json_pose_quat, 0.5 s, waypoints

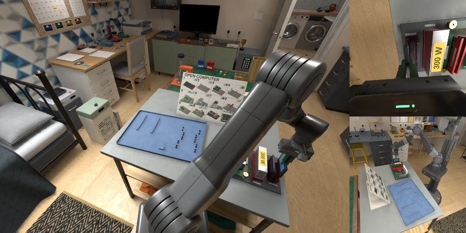R 315 -521 110, 0 0 -100, 41 91 0, 9. Base. Camera -84 -6 744, 76 -2 -65, -3 -100 0
{"arm": {"position": [0.315, -0.521, 0.110], "rotation": [0.002, 0.208, 0.978, 0.001], "gripper": 0.009}, "base": [0.000, 0.000, 0.000]}

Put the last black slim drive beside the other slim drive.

{"arm": {"position": [0.316, -0.521, 0.106], "rotation": [0.002, 0.209, 0.978, 0.001], "gripper": 0.000}}
